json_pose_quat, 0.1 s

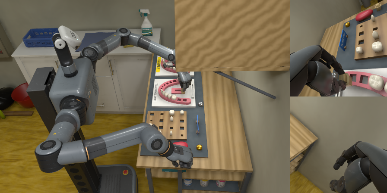R 540 -429 330, 0 -1 -100, 100 -1 0, 13, tips 17 26 123, 25 66 125, 6 44 75, -13 40 67. L 629 249 128, 1 0 -100, -45 89 -1, 3, tips 16 -33 123, 25 -60 125, 6 -44 64, -13 -42 57. Camera 473 -1009 1270, -6 73 -69, 100 -1 -9
{"right": {"position": [0.540, -0.429, 0.330], "rotation": [0.001, 0.709, 0.705, -0.004], "gripper": 0.013, "thumb": [0.017, 0.026, 0.123], "index": [0.025, 0.066, 0.125], "middle": [0.006, 0.044, 0.075], "ring": [-0.013, 0.040, 0.067]}, "left": {"position": [0.629, 0.249, 0.128], "rotation": [0.007, -0.230, 0.973, -0.004], "gripper": 0.003, "thumb": [0.016, -0.033, 0.123], "index": [0.025, -0.060, 0.125], "middle": [0.006, -0.044, 0.064], "ring": [-0.013, -0.042, 0.057]}}

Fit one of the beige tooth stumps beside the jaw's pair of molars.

{"right": {"position": [0.539, -0.429, 0.330], "rotation": [0.001, 0.709, 0.705, -0.005], "thumb": [0.017, 0.025, 0.123], "index": [0.025, 0.067, 0.125], "middle": [0.006, 0.043, 0.074]}, "left": {"position": [0.616, 0.307, 0.128], "rotation": [0.003, -0.243, 0.970, -0.002], "gripper": 0.000, "thumb": [0.020, -0.044, 0.120], "index": [0.024, -0.049, 0.121], "middle": [0.006, -0.045, 0.064], "ring": [-0.013, -0.043, 0.056]}}
